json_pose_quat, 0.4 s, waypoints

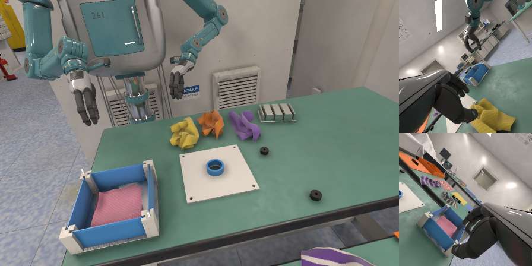R 514 -50 202, 31 7 -95, 94 13 32, 52, tips 15 13 124, 21 80 125, 4 80 125. L 321 201 142, 40 -18 -90, -82 38 -44, 41, tips 15 -19 124, 21 -75 125, 4 -76 125. Base. Camera 1102 175 503, -81 10 -57, 18 98 -8
{"right": {"position": [0.514, -0.050, 0.202], "rotation": [0.095, 0.646, 0.747, 0.130], "gripper": 0.052, "thumb": [0.015, 0.013, 0.124], "index": [0.021, 0.080, 0.125], "middle": [0.004, 0.080, 0.125]}, "left": {"position": [0.321, 0.201, 0.142], "rotation": [0.120, -0.525, 0.821, -0.189], "gripper": 0.041, "thumb": [0.015, -0.019, 0.124], "index": [0.021, -0.075, 0.125], "middle": [0.004, -0.076, 0.125]}, "base": [0.000, 0.000, 0.000]}

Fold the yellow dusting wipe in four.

{"right": {"position": [0.375, -0.063, 0.148], "rotation": [-0.132, 0.582, 0.786, 0.160], "index": [0.021, 0.081, 0.125]}, "left": {"position": [0.301, 0.228, 0.055], "rotation": [0.271, -0.600, 0.684, -0.314], "gripper": 0.044, "thumb": [0.015, -0.017, 0.124], "index": [0.021, -0.077, 0.124]}}
